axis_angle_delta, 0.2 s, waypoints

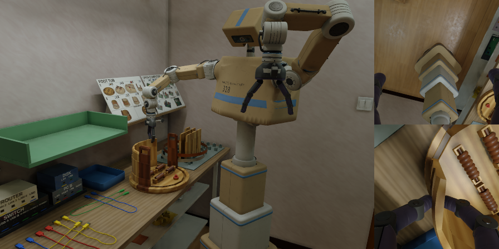R 300 -518 206, 0 3 -100, 13 99 3, 7, tips 0 -11 145, 0 12 146. L 335 400 561, 0 0 -100, 77 -64 0, 126, tips 0 75 146, 0 -74 147. Base. Camera 1030 982 716, -54 -81 -24, -84 55 2

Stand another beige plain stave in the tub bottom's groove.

right position: 0.1 -0.1 -0.3; rotation: -0.34 -0.93 -0.16 0.2; gripper: 0.0; thumb: 0.0 3.0 -1.9; index: 0.0 -4.3 -3.2
left position: 0.0 0.0 0.0
